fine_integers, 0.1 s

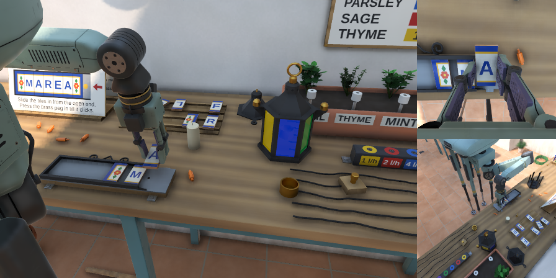R 518 -130 77, 16 -5 -99, -6 -100 4, 34. Base. Camera -25 -342 482, 82 12 -55, 13 -99 -3
51757,-13047,7731,30807,-805,2539,3406,0,0,0

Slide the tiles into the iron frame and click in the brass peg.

49428,-14629,5931,31344,-823,459,2442,-7,-14,0
